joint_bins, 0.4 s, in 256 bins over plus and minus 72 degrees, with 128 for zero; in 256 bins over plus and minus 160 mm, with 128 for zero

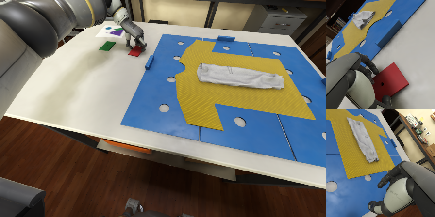R joints 148 99 -74 105 112 -80 -27, 603 -459 943, 0 0 -100, 81 58 0, 17, tips 12 18 105, 13 60 105, 5 37 62, -8 34 55, -18 33 50. L joints 138 31 -87 38 124 -91 -91, 856 239 804, 0 0 -100, 15 99 0, 29, tips 13 -11 91, 14 -67 91, 5 -37 59, -8 -34 53, -18 -33 48. Torso joints 27. Head 12 57. Camera 391 15 1083, 53 12 -84, 21 -98 0

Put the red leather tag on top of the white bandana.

128 128 128 128 128 128 128 55 128 128 128 128 128 128 128 128 128 128 128 128 128 128 128 133 128 123 128 132 126 129 43 128 124 127 128 131 128 128 128 127 127 127 126 128 127 126 128 128 128
